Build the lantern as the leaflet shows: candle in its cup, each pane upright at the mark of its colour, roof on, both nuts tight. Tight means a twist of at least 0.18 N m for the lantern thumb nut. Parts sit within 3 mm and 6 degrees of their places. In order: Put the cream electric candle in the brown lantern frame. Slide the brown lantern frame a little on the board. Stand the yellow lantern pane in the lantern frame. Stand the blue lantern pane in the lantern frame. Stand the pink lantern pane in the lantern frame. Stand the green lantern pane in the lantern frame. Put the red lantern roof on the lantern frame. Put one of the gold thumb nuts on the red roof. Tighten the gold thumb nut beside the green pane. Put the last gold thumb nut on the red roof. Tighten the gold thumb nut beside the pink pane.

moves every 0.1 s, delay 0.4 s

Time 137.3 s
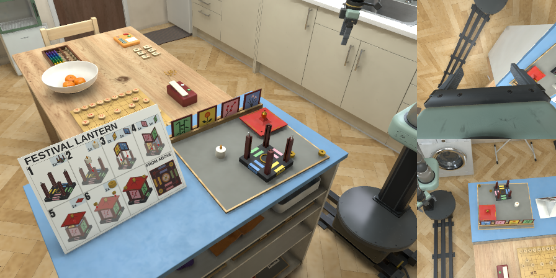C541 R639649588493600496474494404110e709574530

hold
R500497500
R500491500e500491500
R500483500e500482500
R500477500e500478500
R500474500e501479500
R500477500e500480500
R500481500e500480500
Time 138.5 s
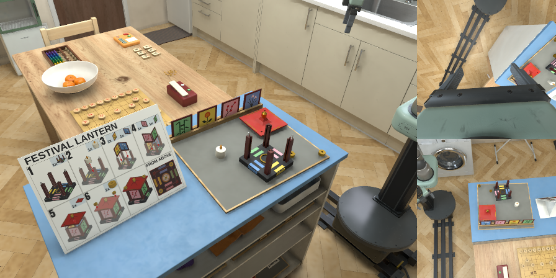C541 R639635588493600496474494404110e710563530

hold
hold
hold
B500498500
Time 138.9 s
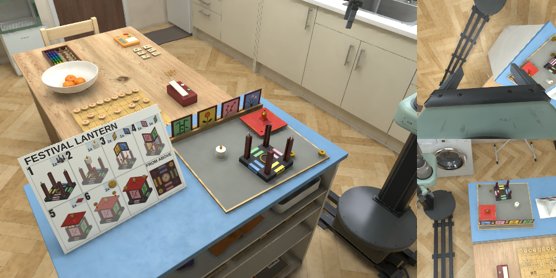C541 R639631588493600496474494404110e709556530

B500491500
B500481500
B501470500
B501460500
B500451500
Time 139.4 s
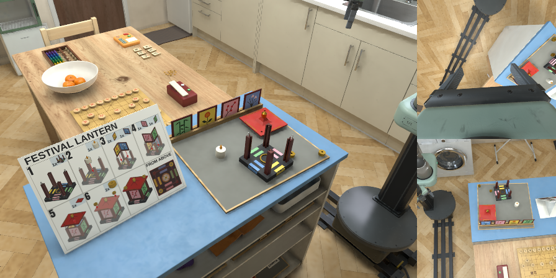C541 R639631588493600496474494404110e709557531

B500445499
B501440499
R500500500 B502437500
B501435500
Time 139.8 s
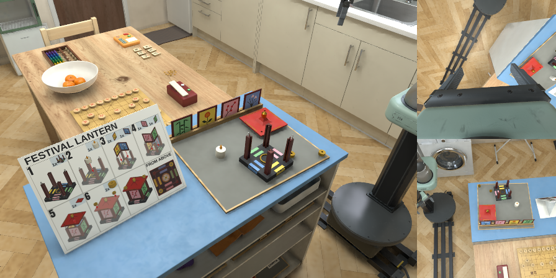C541 R632631597493600496474494404110e702557540

B500436499
B501438499
B501442500
B501447500
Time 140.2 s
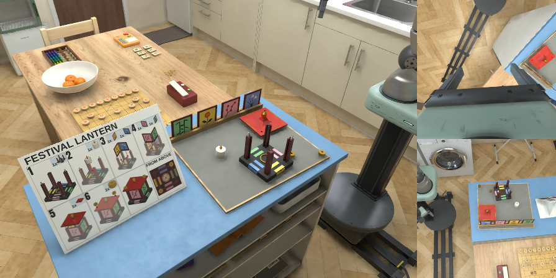C541 R616631619493600496474494404110e686557562

B501455500
B500464500
B500473500
B501483500
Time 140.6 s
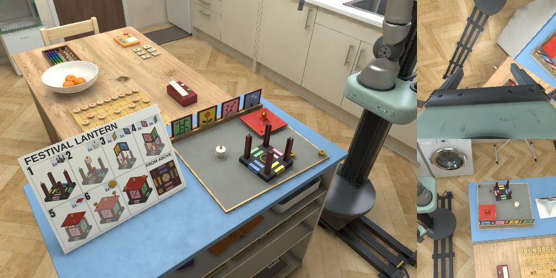C541 R600631642493600496474494404110e670557584

B501493500
hold
hold
hold
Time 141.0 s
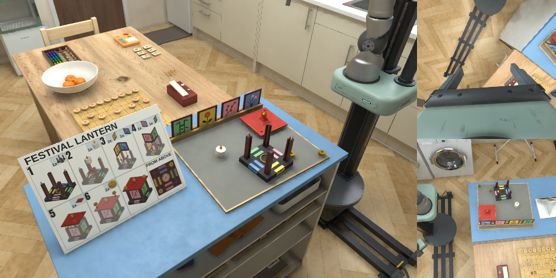C541 R590631656493600496474494404110e660557598

hold
hold
hold
R492506483501490501460
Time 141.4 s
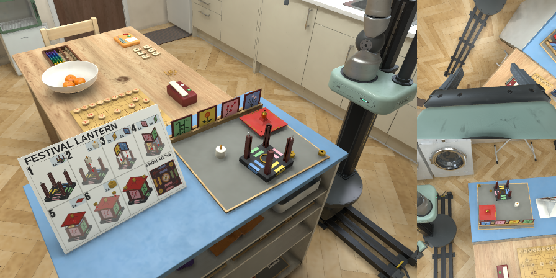C541 R589631657493600496474494404110e659557599

R484512465502480503460
R479516453502475503460
R477518450502472503486
R475519448503471504500
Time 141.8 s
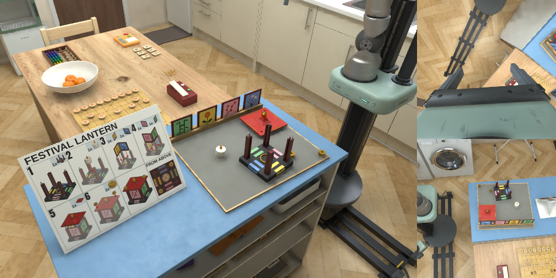C541 R588631656493600496475494403110e659557599

R475519447504471504500
R476519447504471504500
R476519448503471504500
R476519448503472504500
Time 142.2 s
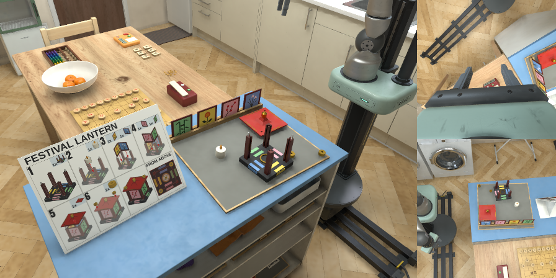C541 R579639635490599496516498401066e661556595

R475519448504472504500
R476519447505471504500
R476519447505471504500
R476519448505472504500
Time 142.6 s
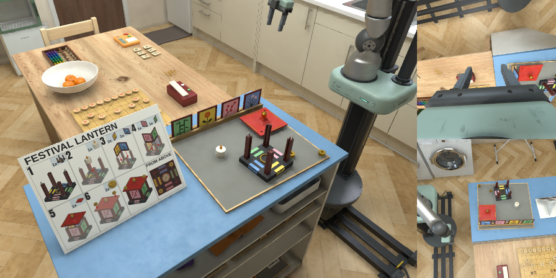C541 R568648612486599496557505418066e659556593

R475519448505472504500
R476519448506471504500e469509499
R476519447506471504500
R476519448506472504500
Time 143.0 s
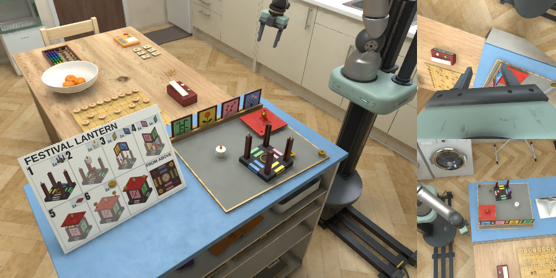C541 R557656588481598497586515452066e650558593

R475519447506472504500
R476519448507472504500
R476519448507472504500
R476519448507472504500
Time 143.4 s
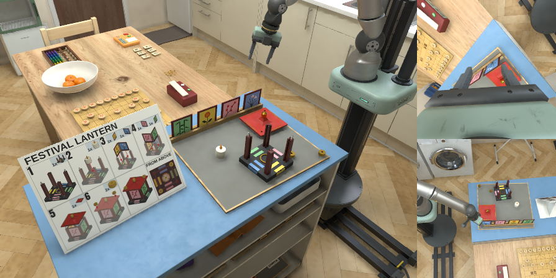C541 R546665565478597497597522496066e636562591

R475519448508472504500e466526480
R475519448508472504500e466529478
R475519449508473504500e469532474
R476519448509473505500e472535471
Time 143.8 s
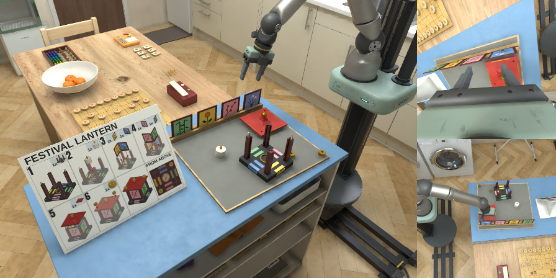C541 R535674541474596497588525540066e620570584

R476519448509472505500
R475519449509472504500
R475519449510473504500
R476518451510474504500
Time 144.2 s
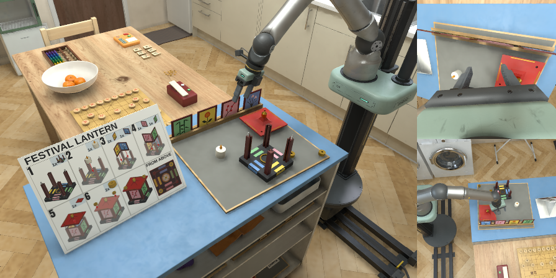C541 R525682518470595497561522576066e605583574

R478516455509476504500
R481515463507481503500
R485514471506485503500
R490513482504490502500
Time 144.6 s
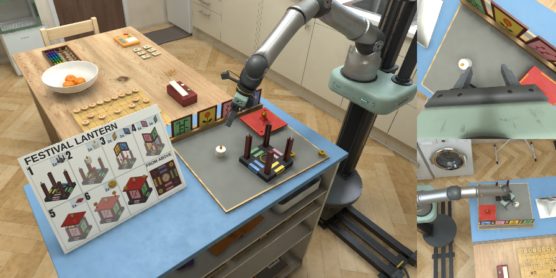C541 R514691494466594497523511597066e594602559

R496511492501495501500
R498506498
R499501500500500501500
hold
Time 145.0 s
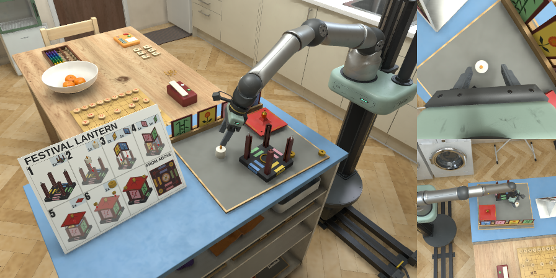C541 R507698479463593497495501600066e591623544

hold
hold
R498511497500500500488
R497522493
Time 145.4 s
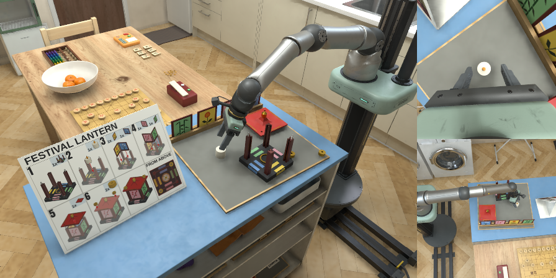C541 R506700477463593497492500600066e591627542

R498524494
R499518498
R499510500
hold
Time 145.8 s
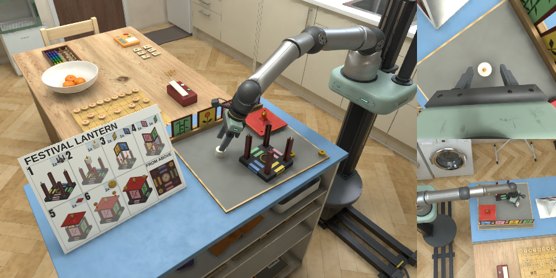C541 R506703477463593497492500600054e591629541

hold
R500499501500500500460
R500500500500500500460
R500500500500500500463
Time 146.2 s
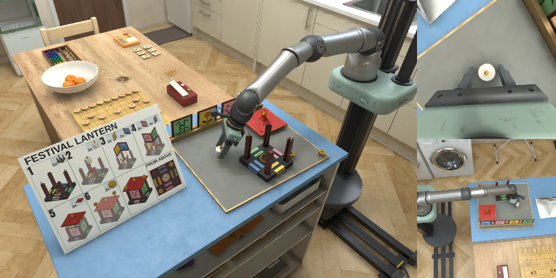C541 R505710475463593497492500600054e591636539

hold
hold
hold
R501484501500501500500
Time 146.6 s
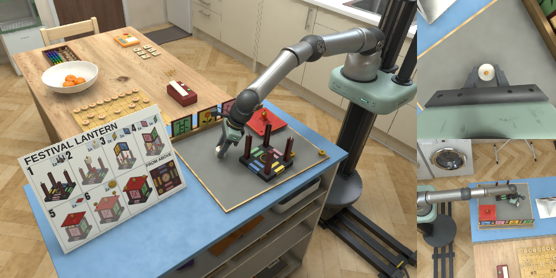C541 R505710475462593497492500600036e591636539

R502467502500502500500
R504453503500503500500
R506447503500503499500e504472507
R510444502500504499500
R516447500500504500500
R527454494500504500500
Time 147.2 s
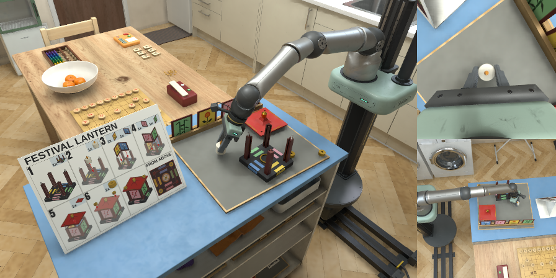C541 R505702476462593498494500600036e591631539

R537462490500504500500
R546477486501504500500
R551489484501504499500
R549497483500504499500e518477499
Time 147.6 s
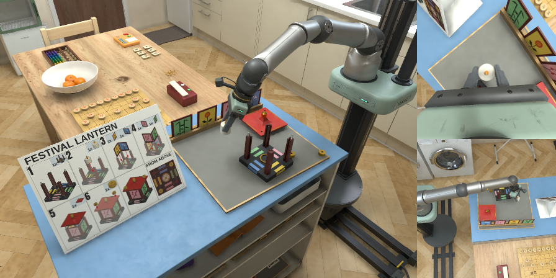C541 R510679477462593499499500600036e595617542

R544500485500503500500
R534507488500502500500
R524512492
R512513496500501499500
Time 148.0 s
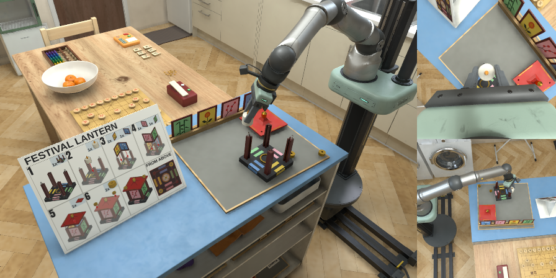C541 R529667471462593502506500600036e604601542

R505511498
R501507499
hold
hold
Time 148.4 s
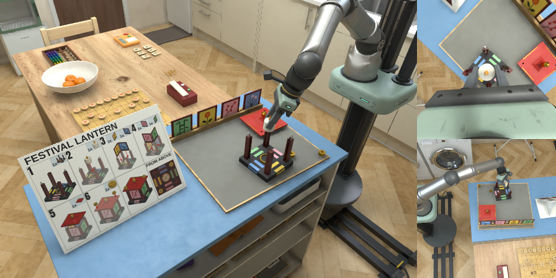C541 R545670466462593503509500600036e610595541

R500500500
hold
hold
hold
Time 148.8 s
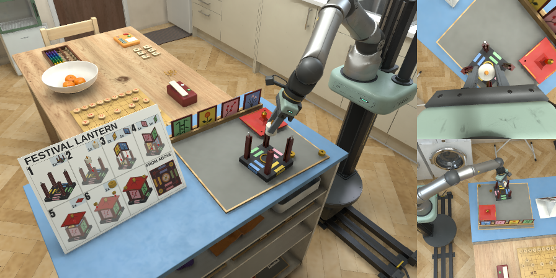C541 R546673465463593503510500600036e610596540

R499517501499500501500
R499534501
R500542501
R500543500e492516494
R500543500e492518493
R500539500e494517493
R501527500e496512495
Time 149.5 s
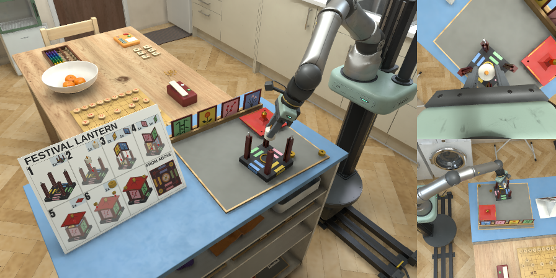C541 R546681465462593503510501600036e609598539

R501514500
R500508500
R500506500
R500503500
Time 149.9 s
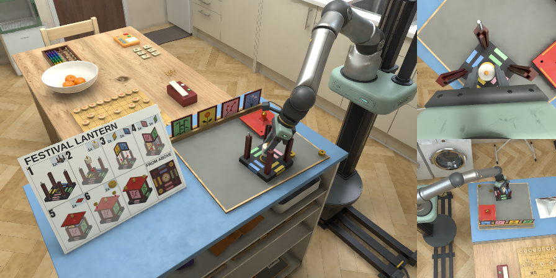C541 R546699465462593503510501600036e606605536

hold
hold
R500501500500500500512
hold
